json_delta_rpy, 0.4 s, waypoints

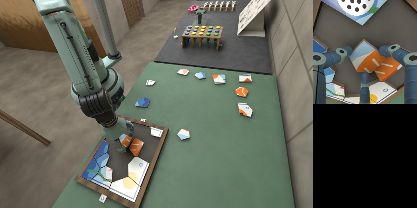R 350 -202 42, 0 0 -100, 95 31 0, 54, tips 0 -33 146, 30 18 146, -32 18 146. Base. Camera 696 -305 596, -46 46 -76, 80 58 -14

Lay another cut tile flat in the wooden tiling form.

{"arm": {"position": {"x": 0.5, "y": 0.2, "z": -2.3}, "rotation": {"roll": -0.1, "pitch": 0.0, "yaw": 1.0}, "grip": 0.28, "thumb": {"thumb_x": 0.0, "thumb_y": 7.0, "thumb_z": -2.0}, "index": {"index_x": -10.0, "index_y": -4.0, "index_z": -2.0}, "middle": {"middle_x": 11.0, "middle_y": -6.0, "middle_z": -3.0}}, "base": {"forward": 0.1, "left": 0.0, "turn_left": 0.0}}
